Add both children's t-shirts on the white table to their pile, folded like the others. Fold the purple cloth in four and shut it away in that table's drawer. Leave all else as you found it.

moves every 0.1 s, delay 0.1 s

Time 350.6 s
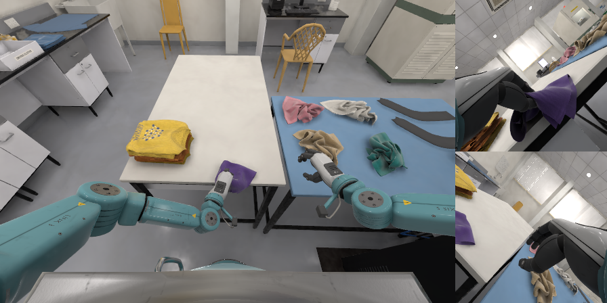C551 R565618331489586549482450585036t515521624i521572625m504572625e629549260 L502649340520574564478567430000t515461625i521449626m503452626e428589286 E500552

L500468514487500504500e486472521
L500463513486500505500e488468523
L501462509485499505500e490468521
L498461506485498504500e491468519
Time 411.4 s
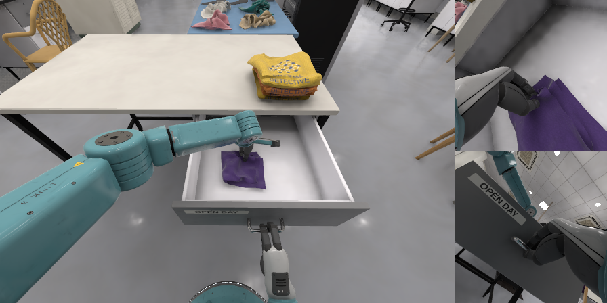C551 R524617280500550586501414550000t516541623i521554625m504555625e588596196 L515625347500598479499479402006t516463623i521443624m504440625e451560298 E500552

L501499502t500511501i500490500m500492500
L500499503i500496500
L500499503
L500499503t500499500m500500501
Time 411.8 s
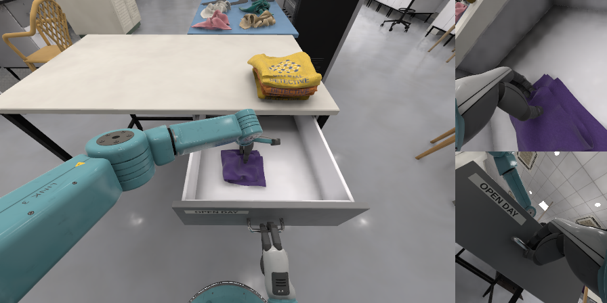C551 R524617280500550586501414550000t516541623i521554625m504555625e588596196 L516625348500598479499479402033t516477624i521429625m504429625e452560298 E500552

L500499503m500501500
hold
hold
Li500501500
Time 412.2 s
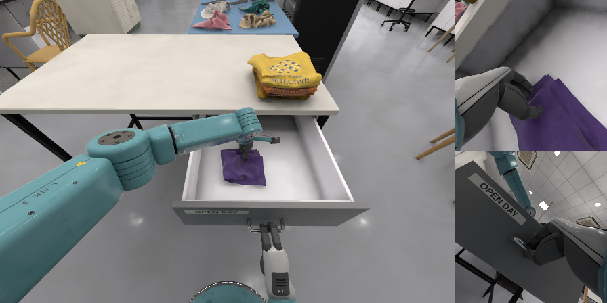C551 R524617280500550586501414550000t516541623i521554625m504555625e588596196 L516625349500598479499479402031t516476624i521429625m504430625e453560298 E500552

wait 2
L500498500502501500500e498496502
L501497500504502500500
L501495500507504500500
L501495501509505500500
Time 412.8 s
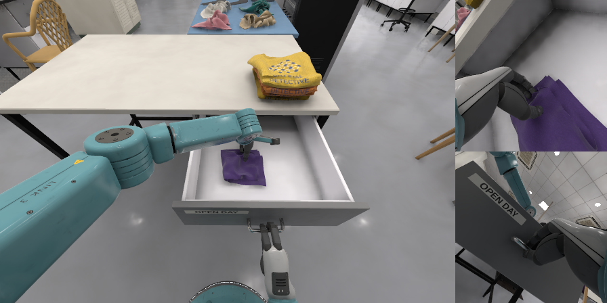C551 R524617280500550586501414550000t516541623i521554625m504555625e588596196 L516624350500599483497483401031t516476624i521430625m504430625e452559298 E500552

L500495502510505499500
L500496502509506499500
L501497502509506499500
L502498503509506500500
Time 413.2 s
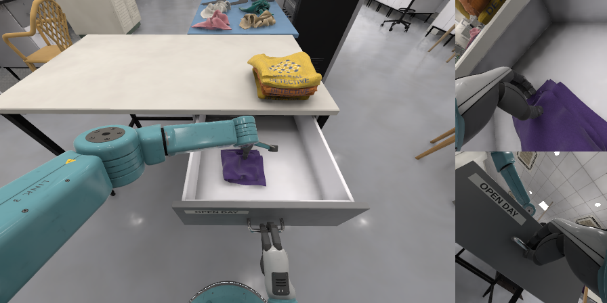C551 R524617280500550586501414550000t516541623i521554625m504555625e588596196 L516623351500600497489497401031t516476624i521430625m504430625e447559299 E500552

L503500504509506499500
L504500505509507498500
L505501505508507498500
L507501506508507498500
